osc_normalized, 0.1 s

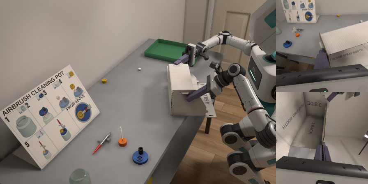R 556 -80 151, 62 79 1, 0 -1 100, 2. L 504 207 125, 74 -10 -67, -13 -99 0, 0. Base. Camera 645 1230 919, 9 -80 -59, -100 -8 -4

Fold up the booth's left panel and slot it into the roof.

[0.000, 0.000, 0.000, 0.000, 0.000, 0.000, 1.00, -0.002, 0.009, -0.002, 0.000, 0.000, 0.000, 1.00, 0.000, 0.000, 0.000]
